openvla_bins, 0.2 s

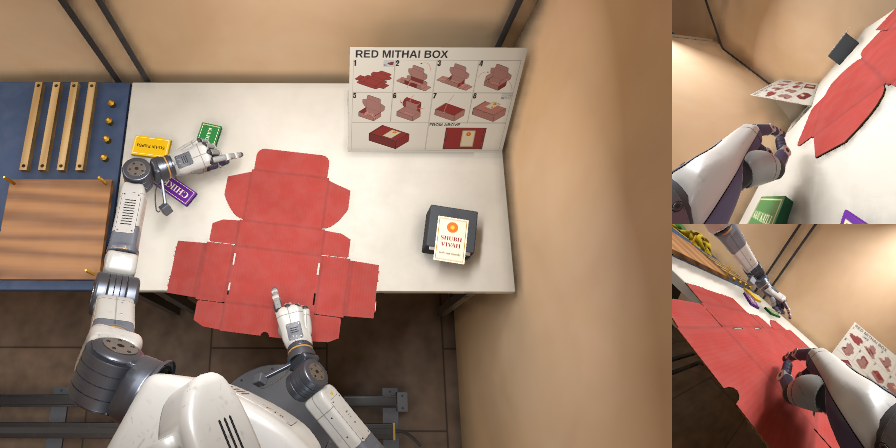R -124 221 1377, -11 -11 99, -23 -96 -14, 0, tips 33 78 95, 29 110 122, 5 40 64, -10 37 58, -22 38 54. L -308 -173 1480, 48 -17 86, -79 34 51, 0, tips 33 -78 95, 29 -109 121, 6 -40 64, -9 -37 59, -22 -38 54. Base. Camera 2188, 0 -29 -96

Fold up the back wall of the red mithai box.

120 102 139 122 129 117 0 128 128 128 128 128 128 128 128 128 128 128 128 128 128 128 128 128 128 128 128 128 0 128 128 128 128 128 128 128 128 128 128 128 128 128 128 128 128 128 128
